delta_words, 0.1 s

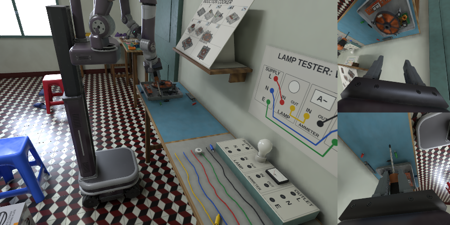R -53 405 1132, 20 91 35, -96 25 -12, 26. L -145 275 1537, 69 67 -29, 35 4 93, 56. Base. Camera 603, 2 49 87, 100 -5 0

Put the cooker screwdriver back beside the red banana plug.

R right 1 near 2 tipaway 0 close 10 L right 1 up 1 near 3 tipaway 0 B500473500
